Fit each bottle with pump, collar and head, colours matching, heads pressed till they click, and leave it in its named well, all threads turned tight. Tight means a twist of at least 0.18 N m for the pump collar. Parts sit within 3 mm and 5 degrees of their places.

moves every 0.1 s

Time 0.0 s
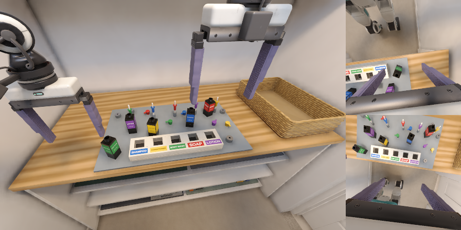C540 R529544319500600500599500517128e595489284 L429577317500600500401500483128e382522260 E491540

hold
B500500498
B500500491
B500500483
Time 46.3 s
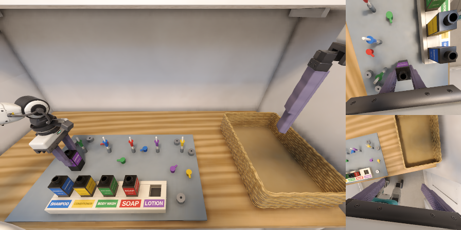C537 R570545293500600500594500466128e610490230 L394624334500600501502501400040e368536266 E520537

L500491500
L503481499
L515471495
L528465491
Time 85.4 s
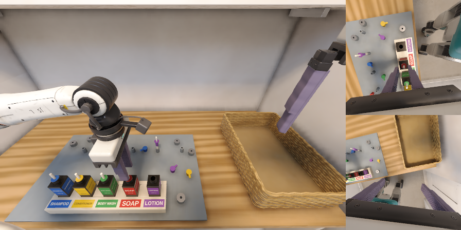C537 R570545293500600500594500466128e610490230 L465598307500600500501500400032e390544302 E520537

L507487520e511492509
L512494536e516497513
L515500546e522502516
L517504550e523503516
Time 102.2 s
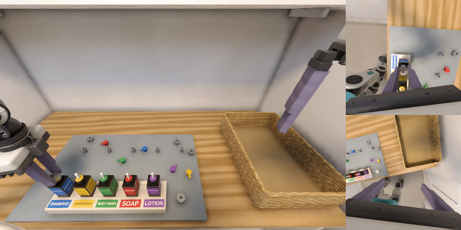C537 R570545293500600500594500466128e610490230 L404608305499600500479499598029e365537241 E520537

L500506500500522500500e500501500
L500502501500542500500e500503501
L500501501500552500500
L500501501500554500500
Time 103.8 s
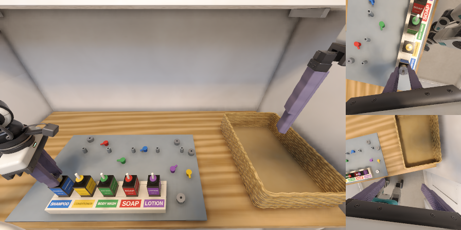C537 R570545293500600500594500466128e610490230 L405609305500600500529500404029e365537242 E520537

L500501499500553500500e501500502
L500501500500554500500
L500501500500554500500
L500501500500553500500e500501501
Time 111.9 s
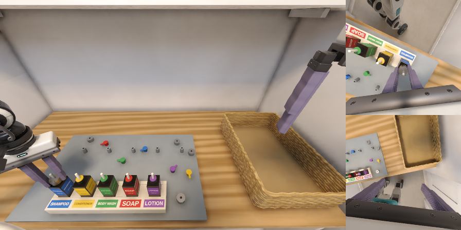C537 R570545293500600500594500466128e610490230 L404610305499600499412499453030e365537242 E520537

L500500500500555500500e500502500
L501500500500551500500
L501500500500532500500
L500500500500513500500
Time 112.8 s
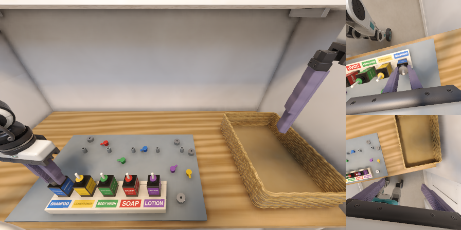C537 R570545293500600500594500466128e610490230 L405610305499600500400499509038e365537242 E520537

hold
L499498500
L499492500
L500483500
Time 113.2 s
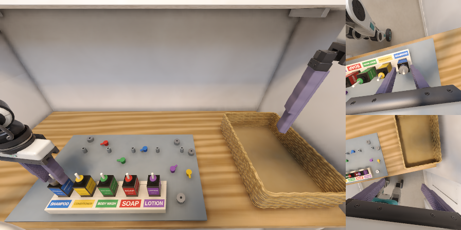C537 R570545293500600500594500466128e610490230 L404608305499600500401499510050e365537242 E520537

L500473500
L500468501500499500500
L498476509500493500500e500504511
L496488519500485500500
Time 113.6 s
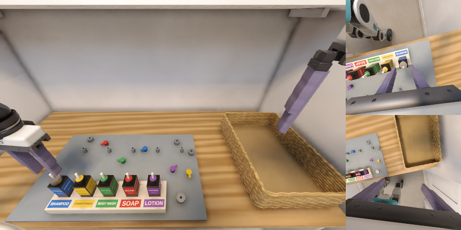C537 R570545293500600500594500466128e610490231 L404597307499600500400499506050e365538244 E520537

L493499532499473500500
L490505543499464500500
L489509548500460500500
L489511549501458500500
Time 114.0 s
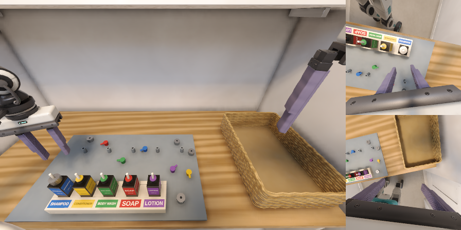C538 R570545293500600500594500466128e610490230 L400598324500600499409499458050e366537258 E520537

L489513549501458501500
L489515549501459501500
L488517549501459501500
L488518548501458501500
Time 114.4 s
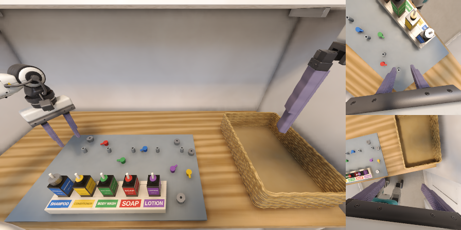C537 R570545293500600500594500466128e610490230 L395604345500600498452499412050e371539275 E520537

L489520547501458501500
L489523546501459501500e520505535
L489527544502459501500
L490529541502459501500
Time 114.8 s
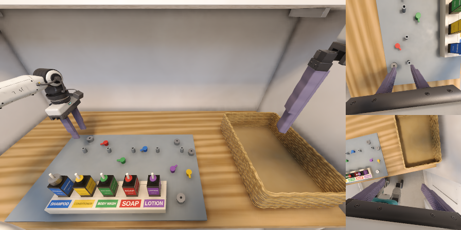C537 R570545293500600500594500466128e610490230 L391614365501600499513498401050e381543291 E520537

L492534530501462501500
L495535520501467501500
L497525510501480501500
L498513504
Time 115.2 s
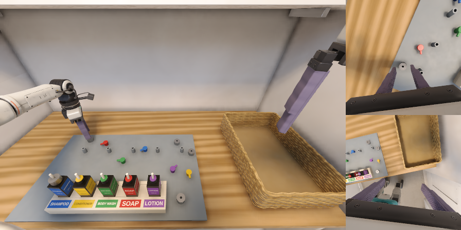C538 R570545293500600500594500466128e610490230 L389627374501600499557498418050e390548300 E520537

L498505501
hold
hold
L500500500
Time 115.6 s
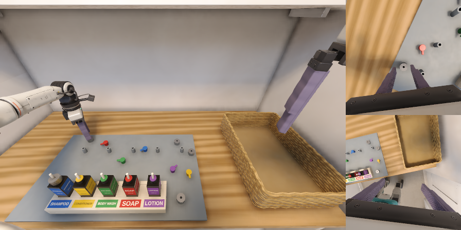C537 R570545293500600500594500466128e610490230 L389629374501600499557499418050e390548300 E520537

L500501500
L501509500501500501500
L501517500
L500519499
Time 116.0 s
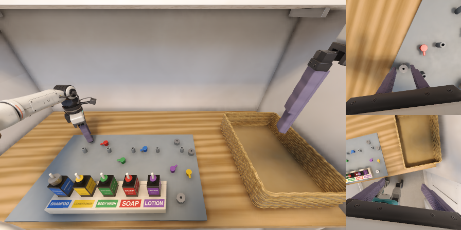C537 R570545293500600500594500466128e610490230 L389634374500600500557500418050e390549300 E520537

L500516500
L501509500
hold
L500500500
L500500500500500500470
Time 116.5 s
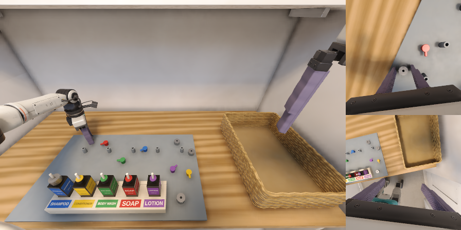C537 R570545293500600500594500466128e610490230 L389637374500600500557500418050e391551301 E520537

L500500500
hold
hold
hold
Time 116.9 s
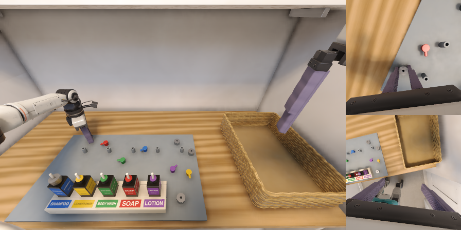C537 R570545293500600500594500466128e610490230 L389637374500600500557500418029e391551301 E520537

hold
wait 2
L500491499500495500500
L502480497500488500500
L506468489500477500500
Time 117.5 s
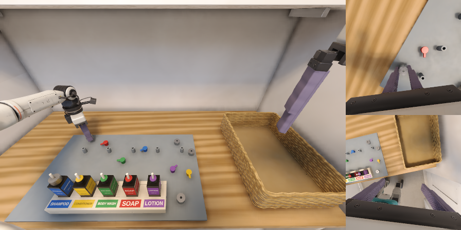C538 R570545293500600500594500466128e610490230 L390631373499600500567501426029e389549300 E520537

L510461479500466500500
L515460470500461499500
L518464464499459499500
L521469460499459499500
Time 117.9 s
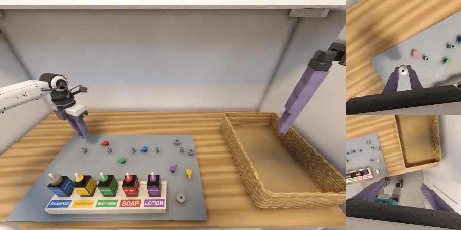C537 R570545293500600500594500466128e610490230 L396614360499600501597501476029e378543288 E520537

L522473458499459499500
L522475457498459499500
L523477455498459499500
L524479455499459499500
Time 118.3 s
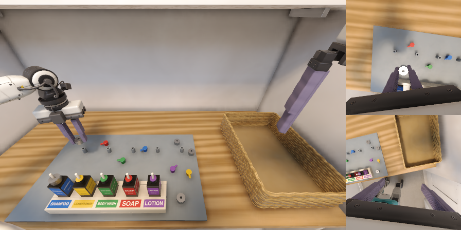C537 R570545293500600500594500466128e610490230 L406604341499600501593501537029e371540275 E520537

L524481454499459499500
L524483454498459499500
L524485454498460499500
L525487453499460499500e494500482
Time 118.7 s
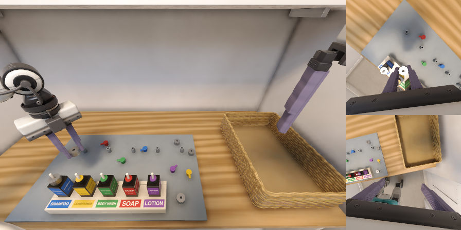C538 R570545293500600500594500466128e610490230 L416596321499600501555500583029e368537265 E520537

L524489453499460499500e496503485
L520495461498466499500
L515501472498475499500
L509505485499487499500
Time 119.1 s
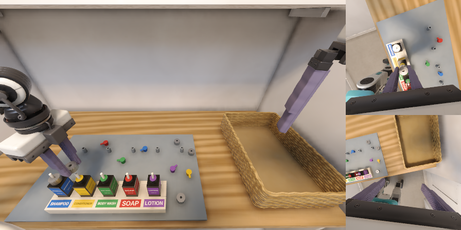C537 R570545293500600500594500466128e610490230 L424595306500600500513500599029e366538259 E520537

L503507495
L501505499499499500500
hold
hold
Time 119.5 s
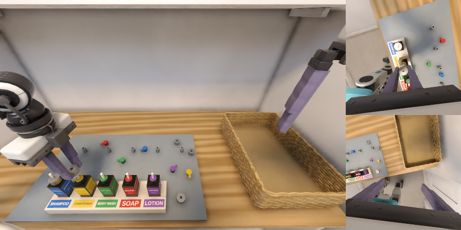C538 R570545293500600500594500466128e610490230 L425596305500600499512501599029e366538259 E520537

hold
L498505501
L498510502501500500500
L499513501
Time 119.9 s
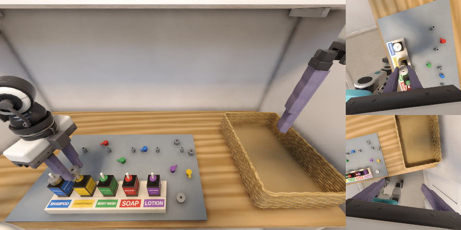C537 R570545293500600500594500466128e610490230 L424599306500600500512500599029e366538258 E520537

L500515500
L500513500
L500508500
L500504500
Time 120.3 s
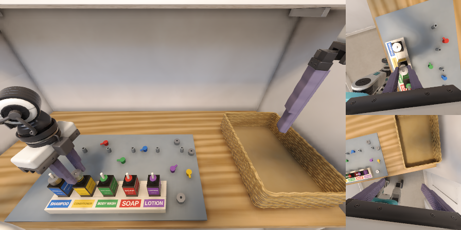C537 R570545293500600500594500466128e610490230 L424604305500600500512500599029e366537258 E520537

hold
hold
hold
L500504500
L500509499
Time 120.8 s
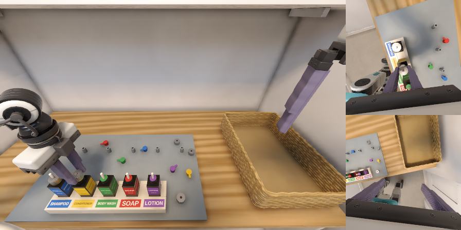C537 R570545293500600500594500466128e610490230 L424605306500600500512500599029e366537258 E520537

L500511499
L500510500500504500500
L500506500500523500500
L500502500500542500500
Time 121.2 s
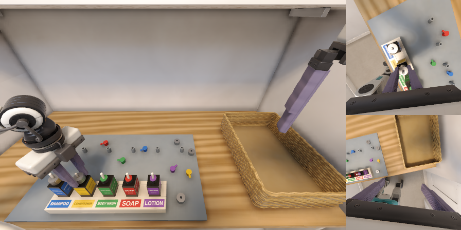C537 R570545293500600500594500466128e610490230 L424609306500600500535500594029e366537258 E520537

L500501500500551499500
L500501500500553499500e499502498
L500501500501554500500
L500501500501554500500
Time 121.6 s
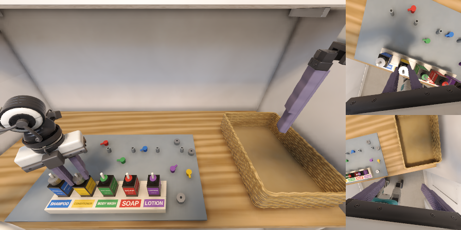C537 R570545293500600500594500466128e610490230 L424609306500600500592500540029e366537258 E520537

L500501500500553500500
L500501501500553500500
L500501500500553500500e499502500
L500501500500553499500
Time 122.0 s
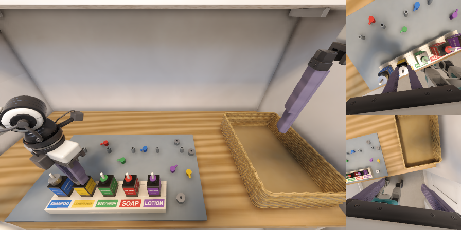C537 R570545293500600500594500466128e610490230 L424609306500600500592500462029e366537258 E520537

L500501500500554499500
L500501500500554500500
L500501500500553500500
L500501500500553500500e500503501
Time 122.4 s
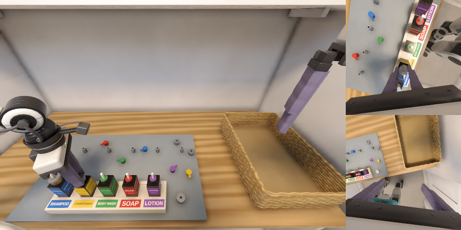C537 R570545293500600500594500466128e610490230 L424609305500600500536500407029e366537258 E520537

L500501500500553500500
L500501500500554500500
L500501500500554500500
L499501500500553500500
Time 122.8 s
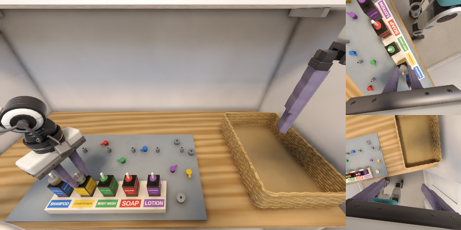C537 R570545293500600500594500466128e610490230 L424609305500600500457500410029e366537258 E520537

L499501500500553500500
L499501500500553500500e500503501
L499501501500554500500
L499501501500554500500
